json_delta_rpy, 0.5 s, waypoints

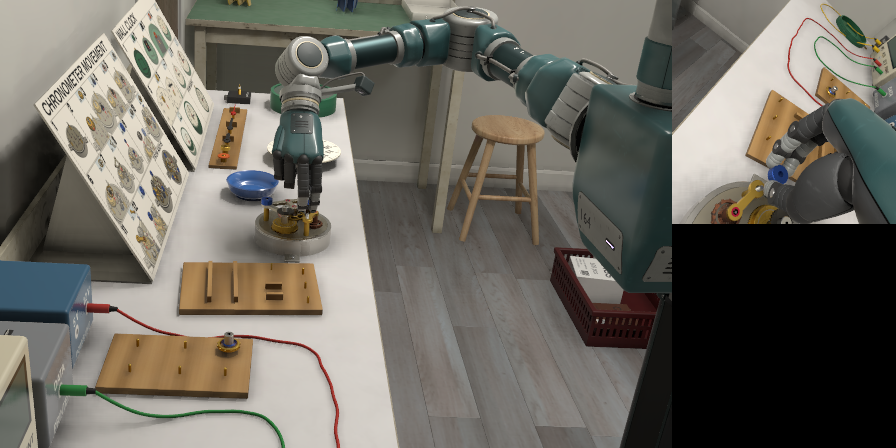R 448 -271 93, -1 8 -100, 8 99 8, 9, tips 16 34 125, 24 57 125, 7 58 125, -10 42 56, -22 42 51. Camera 600 920 623, -15 -89 -43, -99 13 8

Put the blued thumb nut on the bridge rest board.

{"arm": {"position": {"x": 29.8, "y": 57.7, "z": 3.4}, "rotation": {"roll": -0.2, "pitch": -0.4, "yaw": -34.1}, "grip": 0.00, "thumb": {"thumb_x": 0.8, "thumb_y": 13.4, "thumb_z": -4.1}, "index": {"index_x": -1.4, "index_y": -5.8, "index_z": -1.7}, "middle": {"middle_x": -0.4, "middle_y": -6.1, "middle_z": -2.5}, "ring": {"ring_x": -0.1, "ring_y": 0.0, "ring_z": 0.1}, "little": {"little_x": 0.6, "little_y": -0.7, "little_z": 0.5}}}
